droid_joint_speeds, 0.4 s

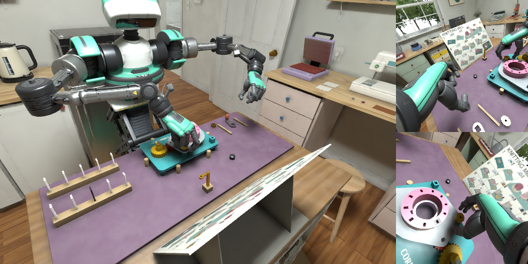R joints 92 43 -83 105 67 -61 34, 528 -52 98, 0 2 -100, 85 53 1, 44, tips 15 17 124, 24 76 125, 6 77 125, -10 39 63, -22 40 57. L joints 109 78 -97 102 123 -45 -8, 519 252 178, 1 -47 -88, -88 41 -23, 30, tips 15 -16 107, 16 -78 108, 6 -43 74, -10 -40 66, -21 -39 60. Torso joints 227. Base. Camera 1005 -380 558, -64 52 -57, 61 79 4

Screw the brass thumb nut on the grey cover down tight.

[0.03, -0.22, -0.01, -0.22, 0.00, -0.07, -0.03, 0.54, 0.000, 0.000, 0.000, 0.000, 0.000, 0.000, 0.000, 0.000, 0.000, 0.000, 0.002, 0.001, -0.001, 0.001, 0.003, 0.00, 0.00, 0.00, 0.00, 0.00, 0.00, 0.00, 0.69, 0.000, 0.000, 0.000, 0.000, 0.000, 0.000, 0.000, 0.000, 0.000, 0.000, 0.000, 0.000, 0.000, 0.000, 0.000, 0.000, 0.000, 0.000, 0.000]
